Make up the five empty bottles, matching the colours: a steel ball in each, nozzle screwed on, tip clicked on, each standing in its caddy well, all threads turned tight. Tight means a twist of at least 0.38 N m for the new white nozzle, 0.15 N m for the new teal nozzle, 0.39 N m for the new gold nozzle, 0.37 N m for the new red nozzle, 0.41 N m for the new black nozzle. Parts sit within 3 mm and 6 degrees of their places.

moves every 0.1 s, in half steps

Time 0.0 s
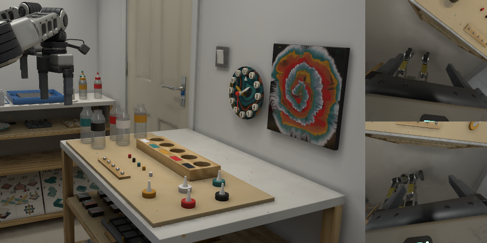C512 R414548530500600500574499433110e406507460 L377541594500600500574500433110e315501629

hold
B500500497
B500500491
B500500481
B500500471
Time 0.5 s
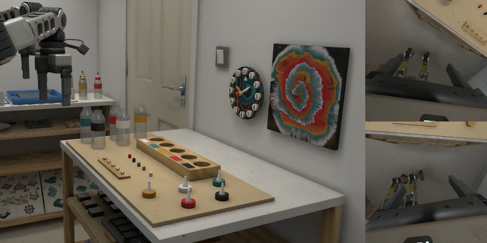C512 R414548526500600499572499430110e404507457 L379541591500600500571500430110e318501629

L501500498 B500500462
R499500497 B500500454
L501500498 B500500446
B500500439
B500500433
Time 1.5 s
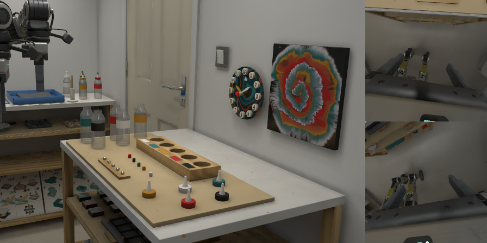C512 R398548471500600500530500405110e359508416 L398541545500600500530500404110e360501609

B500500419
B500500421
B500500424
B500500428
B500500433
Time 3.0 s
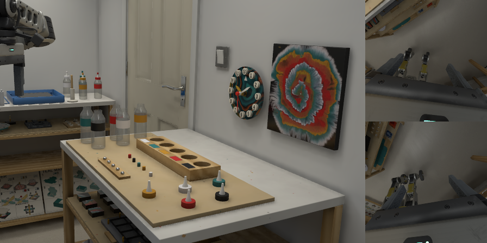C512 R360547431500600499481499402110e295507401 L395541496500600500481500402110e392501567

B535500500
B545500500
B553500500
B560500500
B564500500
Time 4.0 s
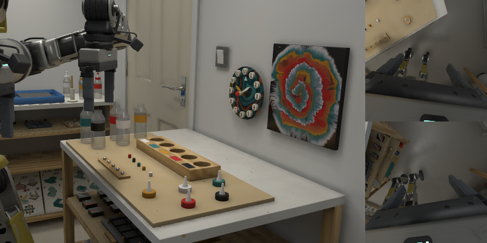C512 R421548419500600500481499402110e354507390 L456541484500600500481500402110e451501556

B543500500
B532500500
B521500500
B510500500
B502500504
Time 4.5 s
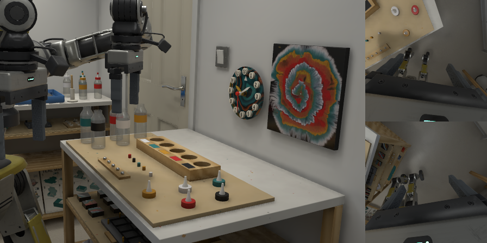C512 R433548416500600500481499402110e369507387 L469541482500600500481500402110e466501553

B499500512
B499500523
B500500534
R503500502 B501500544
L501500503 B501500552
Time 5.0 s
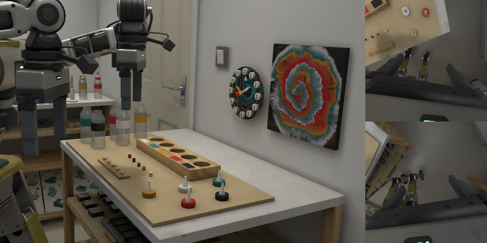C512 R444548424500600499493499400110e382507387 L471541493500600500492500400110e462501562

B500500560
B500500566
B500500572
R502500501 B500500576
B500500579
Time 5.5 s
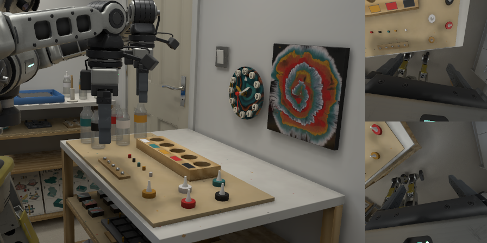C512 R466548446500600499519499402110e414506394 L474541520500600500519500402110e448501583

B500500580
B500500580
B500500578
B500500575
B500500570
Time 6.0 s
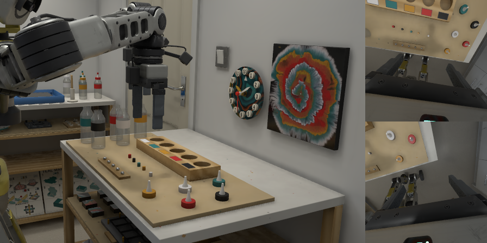C512 R483548476500600499547499412110e448506411 L469541549500600500547500411110e425501602

B500500564
B500500558
B500500550
R499500497 B500500540
B500500530
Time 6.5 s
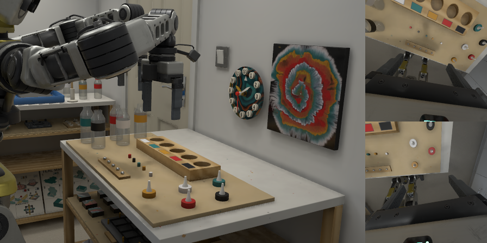C512 R488548498500600499563499422110e468506428 L461541567500600500562500422110e406501610

L501500498 B500500521
B500500510
L501500498
R499500497
hold
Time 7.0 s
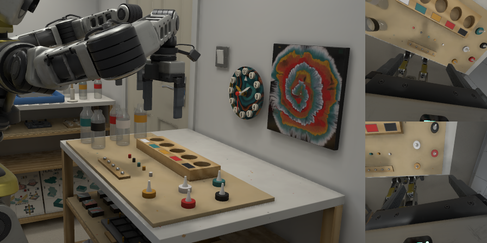C512 R489548500500600500565500424110e472507432 L460541569500600500565500424110e403501611

R500500500
hold
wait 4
R499502497500502500500
R500502496502506501500
R501502494502508501500e494502494
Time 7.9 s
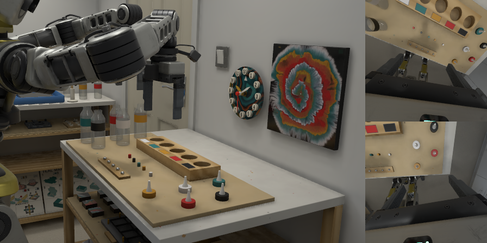C512 R489548500500600500563500422110e472508431 L460541569500600500565500424110e403501611

R501504494502508501500e494502494
R500504493502510501500e494506491
R501506491502510501500
R500508493502512501500e495514492
R499510494502512504500e494510491
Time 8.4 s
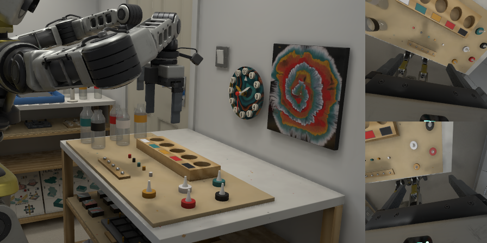C512 R489550498499600502555502416110e470511429 L460541569500600500565500424110e403501611

R499508494503512502500e492510490
R498510496503514502500e498518496
R497512498504514505500e499522497
R496512502504512505500e501522498
R495512504504512505500e503520499
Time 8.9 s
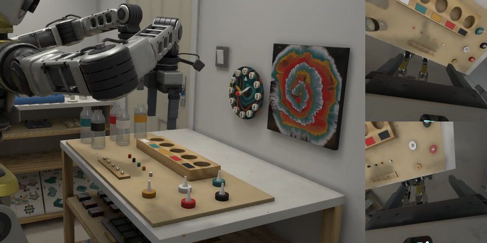C512 R488552497496600506544507411110e469516428 L460541569500600500565500424110e403501611

R493514507502512504500e503520502
R494512510502510504500e508520502
R493512512502510504500e507522507
R492510516502510504500e507522507
R491512518502508504500e512516512 Le499496502
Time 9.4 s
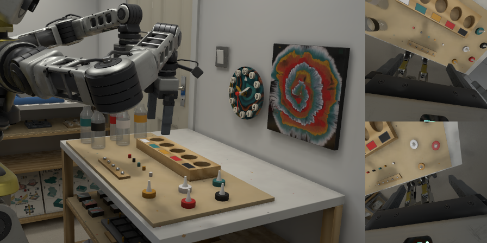C512 R486556501492599509535511407110e471521429 L460541569500600500565500424110e403501611

R492510521501506503500e513512513 Le497498501
R492506521501504503500e515512514
R492504521499504502500e516508517 Le498498499
R492504521497504501500e518504516
R493504519498504499500e516502517
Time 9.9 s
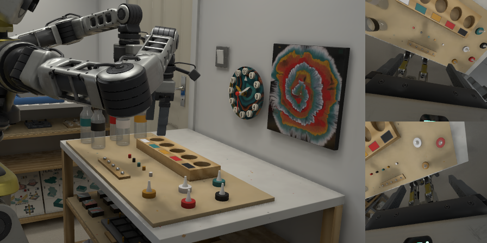C512 R484557506492599509531511405110e475524433 L460541569500600500565500424110e403500611

R494502517497504498500e514498516 Le501500498
R495500516497504498500e516494517
R496498514495502497500e513492517 Le501500498
R495500511495502497500e514492516
R496498510496504495500e509490512 Le501500498
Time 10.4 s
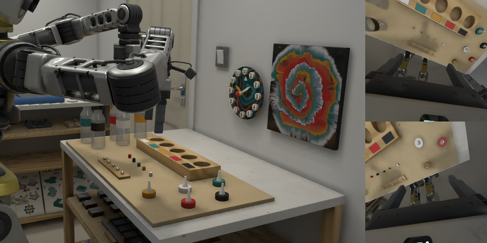C512 R483557510494600505528506404110e479522438 L460541569500600500565500424110e403500611

R499498509496504495500e506488513
R500498507496502495500e507488511 Le502508501
R500498504495502497500e506490509
R501498503498502496500e502488508
R501498503498502496500e502490504
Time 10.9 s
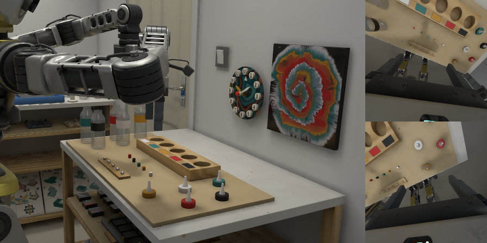C512 R483557511499600502526502403110e481519441 L460541569500600500565500424110e403501611

R499498502497502498500e503490507
hold
R502498501498500499500
hold
R500500500
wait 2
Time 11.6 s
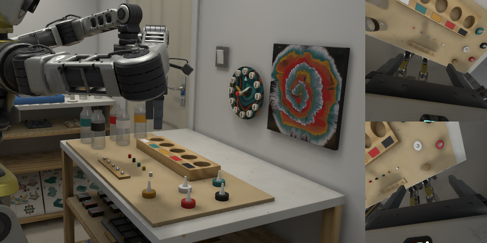C512 R483557512500600500525500403110e481518442 L460541569500600500565500424110e403501611

L499500502
R500502500 L495498509501500498500
R500506500500500500460 L487496520505500496460
R500520500500500500460 L475506541510498487460
R500536500500500500460 L464518558517498480460
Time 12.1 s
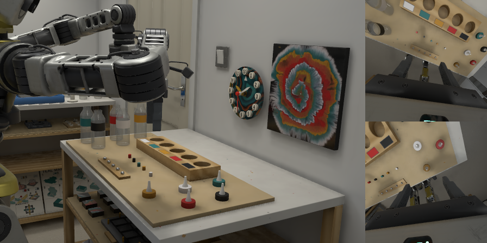C512 R483560512500600500525500403070e481518441 L456542575506600506565500424057e399501616

R500550500501500498460 L455532573519498477476
R500560500501500498460 L449538579521498478500
R500564500500500500483 L447540582520498479500e417512559
R500564500 L447540582520500479500e411514553
R500556500 L447540582520500479500
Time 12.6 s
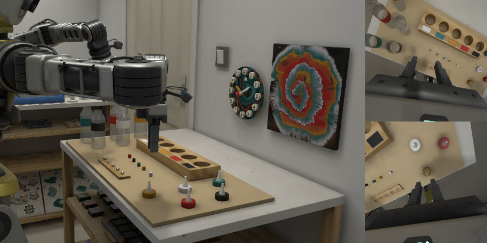C512 R483576512500600500525500403024e480522440 L442552597527593524566500425045e378504633

R500544500 L445540581518498478500
R500528500 L447540582518498478500
R500516500 L448540581520498479500
R500508500 L450536575519498481500
L455530566517498484500e403530509
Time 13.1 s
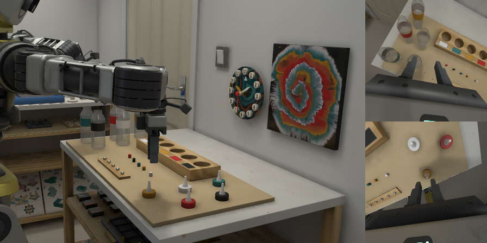C512 R483582512500600500525500403024e480523440 L428563618544581539567500426045e350514641

L467522550512498488500e430516499
L480514532507500493500
L492506514505500496500
L497502505
hold
hold
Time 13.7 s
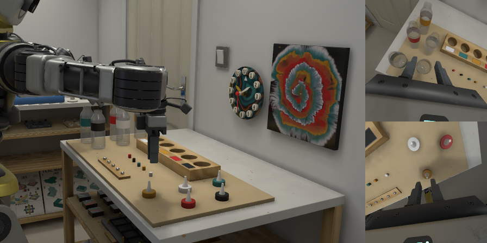C512 R483582512500600500525500403024e480523440 L424565624548576543567500426045e339517641

L503506499
L504514498
L504528498
L504534498
L501530498
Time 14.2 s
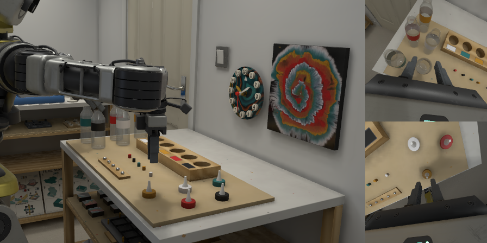C512 R483582512500600500525500403024e480523440 L425570624548576543567500426045e341520641

L500520500
L500510500
hold
hold
L500500500500500500479
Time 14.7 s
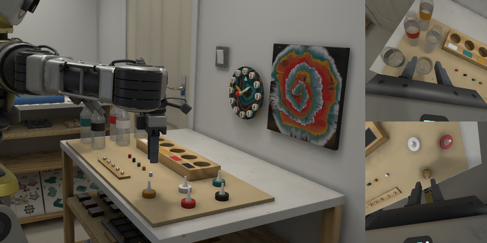C512 R483582512500600500525500403024e480523440 L425573624548576543567500426045e341521641

hold
hold
hold
L500502500499500502500
hold
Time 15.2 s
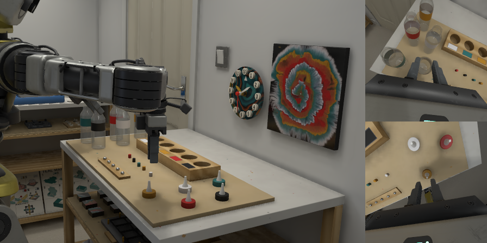C512 R483582512500600500525500403024e480523440 L425573624548576543567500426030e341521641

hold
hold
L498492499
L501480498
L511474490500502500500
L525474478500506500500
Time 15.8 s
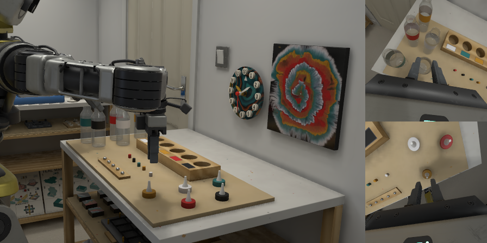C512 R483582512500600500525500403024e480523440 L426569623548577543567500426028e342519641

L549478458500516500500
L569482441500524500500e577482498
L578488430500526500500e590480492
R500500500 L580490427500524500500
L583492426500524500500
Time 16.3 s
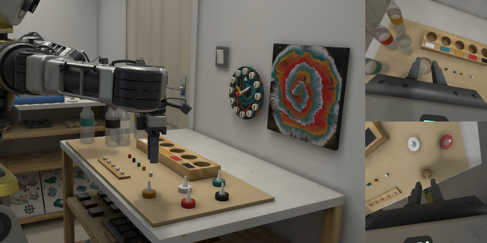C512 R483582512500600500525500403024e480524440 L444565607555577533552501414028e363515640

L582492428498524499500
L580492427498524499500e583496469
L580490427501522498500e580492465
L580492427501522498500e575496462
L580492427498524499500e572500455
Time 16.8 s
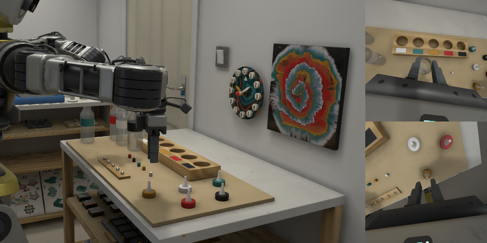C512 R483582512500600500525500403024e480523440 L466563587561577521532500405028e385514631

L579492429500524500500e565498455
L579492429500524500500e564498450
L580492427498522499500e561504446
L579490429498522499500e555502445
L574492433501522498500
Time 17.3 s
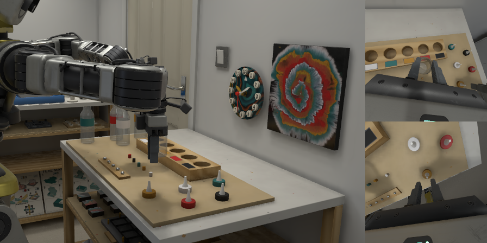C512 R483582512500600500525500403024e480523440 L487561568563577507511500401028e403514616

L566492442501520498500
L548494457500514500500
L529496476498508499500
L513500489
hold
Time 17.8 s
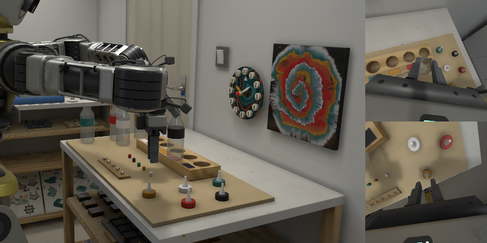C512 R483582512500600500525500403024e480524440 L498560557564577499500499400028e410516607

hold
hold
hold
L513500501
L532498501
L558498501502502501500
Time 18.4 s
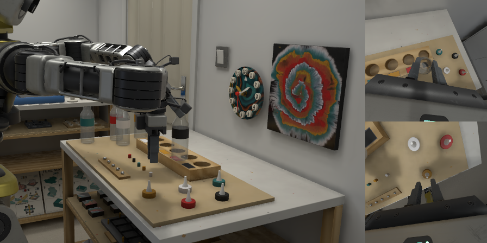C512 R483582512500600500525500403024e480524440 L503560558564577500500500400028e411516604

L577500500
L577502500
L564504499
L539514501
L519524500
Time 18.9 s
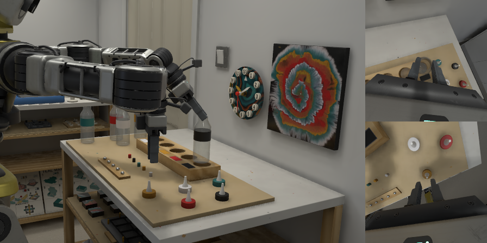C512 R483582512500600500525500403024e480524440 L519562558564577500499500400028e418520589

L506532501
L500536500e499510502
L498536499
L500530500
L500518500
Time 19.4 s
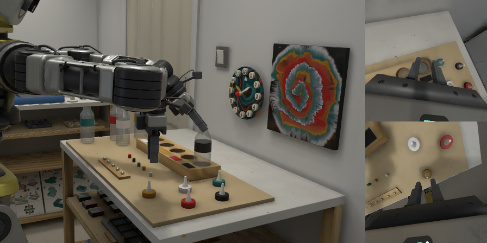C512 R483582512500600500525500403024e480523440 L519570557564577500499500400028e419524588

hold
hold
L500502500500500500516
hold
hold
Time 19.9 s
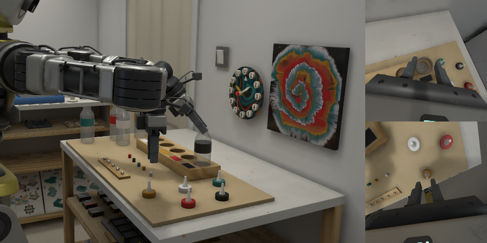C512 R483582512500600500525500403024e480523440 L519571558564577500499500400044e418524588

L500500500
L500492500
L500480500
L494472506500498500500
L484472518500496500503
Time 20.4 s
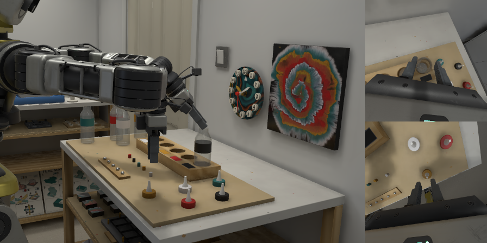C512 R483582512500600500525500403024e480523440 L518567558564577500500500400045e418523589

L469476539499490502500
L450484563500480504500
L436490581500476504500e461478579
L431494586500476504500e453480581
L427496589500478504500e447482578
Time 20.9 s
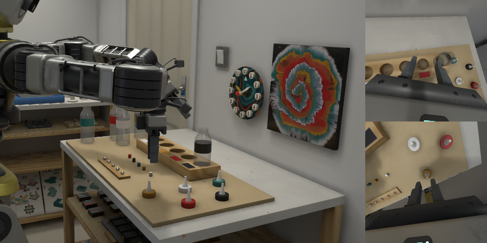C512 R483582512500600500525500403024e480523440 L503563577561579511518500402047e410518607

L427498589500478504500e444486571
L427500589500476504500e440492567
L427500589500476504500e440490559
L427498589498478503500e435488556
L425498588498478503500
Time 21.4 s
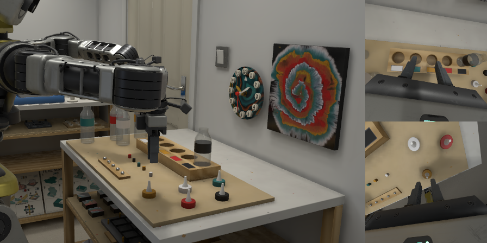C512 R483582512500600500525500403024e480523440 L483562601555580523538500408047e393514625

L425498588500478504500
L428498587500478504500
L428498587498478503500e429492536
L426498586498478503500
L426500586498478503500
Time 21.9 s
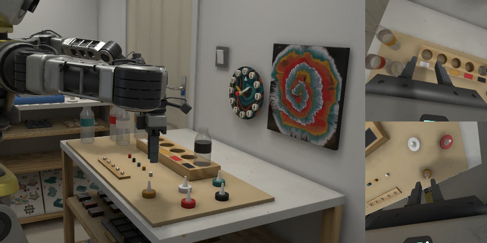C512 R483582512500600500525500403024e480523440 L463562625547582532556500417047e374513636

L426502586498478503500
L426506586498478503500
L426508586498476503500e431504514
L430510584498478503500e434498509
L434512577498480503500
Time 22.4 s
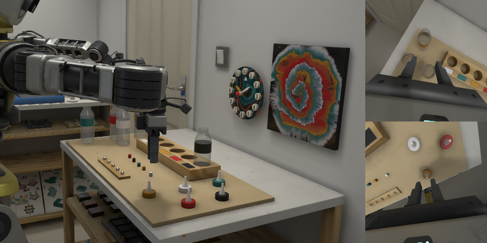C512 R483582512500600500525500403024e480523440 L444564648538584539572500431047e354515641

L445510563498484503500
L462508543499488502500
L481504523
L494502510
L499500502500498500500
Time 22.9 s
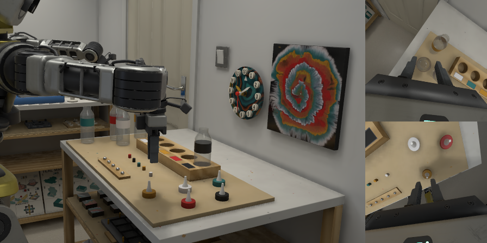C512 R483582512500600500525500403024e480524440 L437565656534585541577500436047e346516641

hold
hold
L500506500
L501516498
L499528497
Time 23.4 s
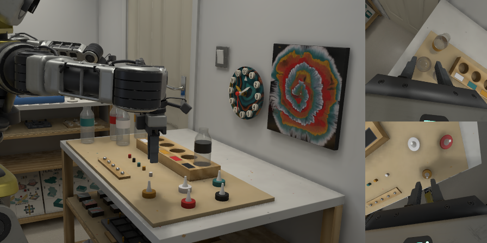C512 R483582512500600500525500403024e480524440 L437567656534585541577500437047e347517641

L499536497
L500530500
L500520500
L500510500
hold
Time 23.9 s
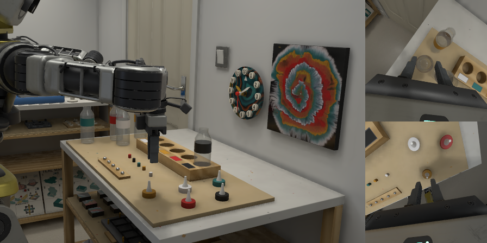C512 R483582512500600500525500403024e480524440 L437573656534585541577500437047e347520642

hold
L500500500500500500478
hold
hold
hold
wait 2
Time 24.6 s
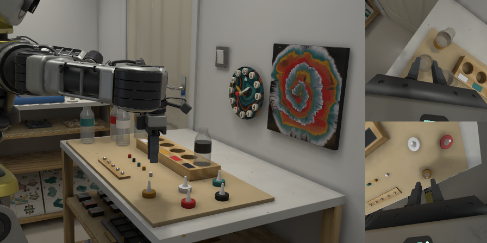C512 R483582512500600500525500403024e480524440 L437573656534585541577500437029e347519642

L500486500
L500468500500502500500
L503438499500508500500
L501414498500512500500e495464497
L501396498500516500500e489456495
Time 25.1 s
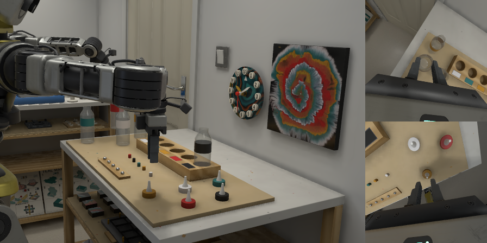C512 R483582512500600500525500403024e480523440 L437558655536585539573500432029e346515641

L501390498500518500500
L504388498500518500500
L506390494500518500500
L514402481502520501500
L526420462500522500500
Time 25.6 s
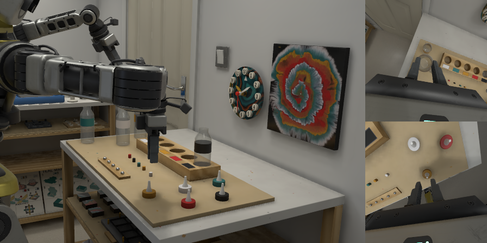C512 R483582512500600500525500403024e480523440 L439530652542585532559500420029e346505640

L544456440500522500500e537472492
L554494423500522500500e545480492
L561522413500520500500
L562534411500518500500
L562540411500518500500
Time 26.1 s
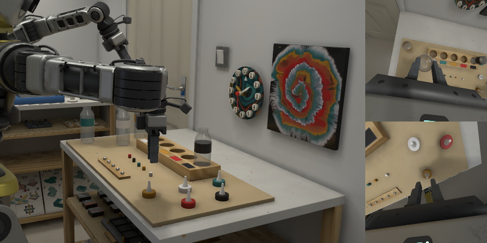C512 R483582512500600500525500403024e480523440 L454531631547585523543501410029e359502638

L562540411501518498500
L562538411498518499500e562502484
L561538413498518499500
L561538413500518500500
L559540412500518500500
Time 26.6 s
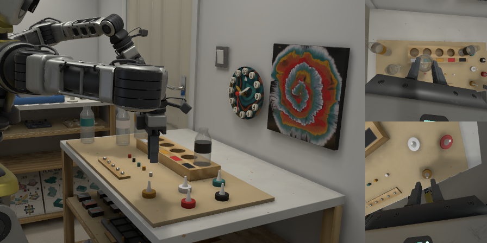C512 R483582512500600500525500403024e480523440 L471542606550585515528500404029e377503633

L560538410500518500500
L561538413501518498500e569512460
L561542413500520500500e567514456
L557544415498518499500e563518454
L554546420498512499500
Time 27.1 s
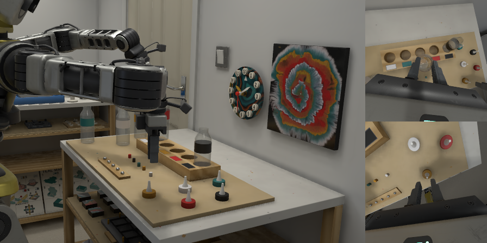C512 R483582512500600500525500403024e480523440 L486554583552585506511500401029e396508621

L547544430
L533534450
L521522470
L510510487
L503502495
